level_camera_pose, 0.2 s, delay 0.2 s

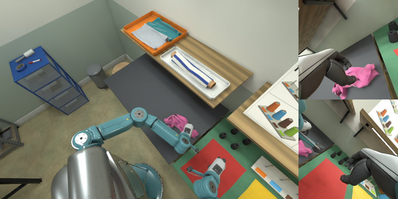R 233 850 69, 15 98 12, 77 -19 61, 30, tips 15 25 124, 21 69 126, 4 69 125. L 139 955 286, 7 98 19, -37 20 -91, 32, tips 15 -24 124, 21 -70 125, 4 -70 125. Base. Camera 1073, -11 86 50, 99 13 0
R558713267515598512577481561030t500500500i500500500m500500500 L535739322507598519463520409032t500500500i500500500m500500500 B500500500

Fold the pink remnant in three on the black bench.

R561703263518597514578477558030 L540747319506597523476524406032
